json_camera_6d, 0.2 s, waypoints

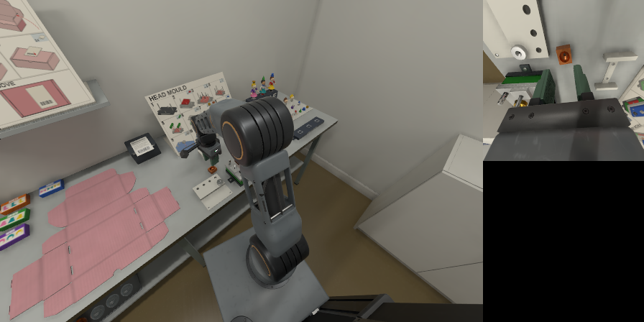R -132 -8 706, 0 65 76, -73 -52 45, 34. Base. Head -27 49. Camera 611, 0 -65 -76
{"arm": {"position": [-0.132, -0.008, 0.706], "rotation": [-0.689, 0.550, -0.472, -0.725, -0.518, 0.453], "gripper": 0.034}, "base": [0.000, 0.000, 0.000], "head": [-0.468, 0.858]}

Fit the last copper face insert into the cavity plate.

{"arm": {"position": [-0.137, 0.009, 0.724], "rotation": [-0.686, 0.550, -0.477, -0.728, -0.520, 0.448], "gripper": 0.034}, "base": [0.000, 0.000, 0.000], "head": [-0.468, 0.858]}
